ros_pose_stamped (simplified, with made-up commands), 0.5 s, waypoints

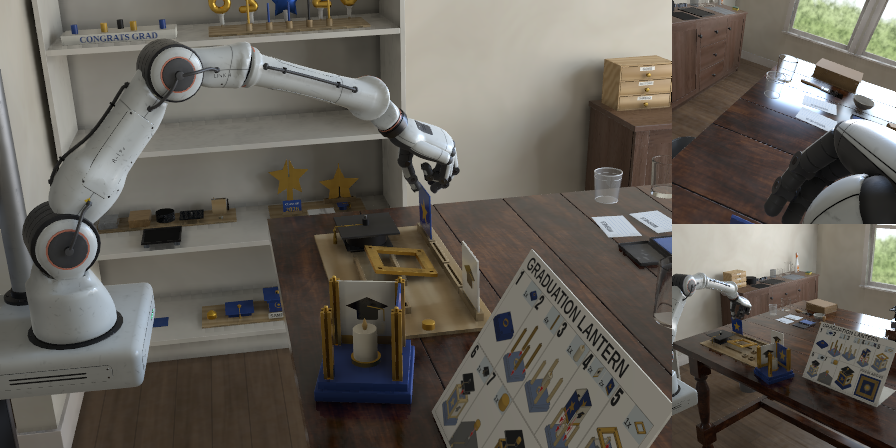R 790 334 143, 3 34 -94, 100 3 4, 18, tips 21 47 176, 34 86 178, 9 86 178, -14 57 94, -30 56 84. Base. Camera 405 -1478 778, 9 93 -37, 99 -12 -4
pose: {position: {x: 0.7900, y: 0.3339, z: 0.1426}, orientation: {x: -0.685, y: -0.708, z: -0.136, w: 0.111}}
gripper: {position: 0.0179}
thumb: {thumb_x: 0.0209, thumb_y: 0.0468, thumb_z: 0.1765}
index: {index_x: 0.0341, index_y: 0.0860, index_z: 0.1776}
middle: {middle_x: 0.0090, middle_y: 0.0860, middle_z: 0.1779}
ring: {ring_x: -0.0143, ring_y: 0.0568, ring_z: 0.0942}
little: {little_x: -0.0301, little_y: 0.0557, little_z: 0.0844}
base: {forward: 0.0000, left: 0.0000, turn_left: 0.000}

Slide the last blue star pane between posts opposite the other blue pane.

pose: {position: {x: 0.7894, y: 0.3338, z: 0.1190}, orientation: {x: -0.685, y: -0.708, z: -0.135, w: 0.111}}
gripper: {position: 0.0100}
thumb: {thumb_x: 0.0218, thumb_y: 0.0521, thumb_z: 0.1759}
index: {index_x: 0.0336, index_y: 0.0833, index_z: 0.1776}
middle: {middle_x: 0.0090, middle_y: 0.0817, middle_z: 0.1769}
ring: {ring_x: -0.0143, ring_y: 0.0569, ring_z: 0.0926}
little: {little_x: -0.0301, little_y: 0.0557, little_z: 0.0843}
